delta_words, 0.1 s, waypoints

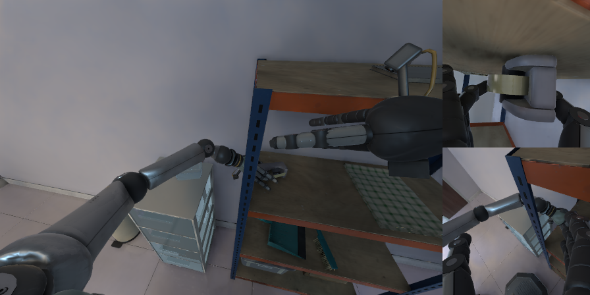R 145 152 226, -63 50 59, 76 27 59, 126, tips 0 -75 145, 23 74 147, 0 74 147, -23 74 147. L 205 529 501, 87 49 8, -11 4 99, 65, tips 0 40 145, 23 -89 140, 0 -43 147, -23 -84 143. Camera 720, 0 61 79, 100 0 0

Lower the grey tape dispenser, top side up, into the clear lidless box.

R left 1 away 1 tipaway 0 L left 2 up 8 away 8 tipnear 11 tipright 1 close 15t500467490i500501501m500549483r500495496
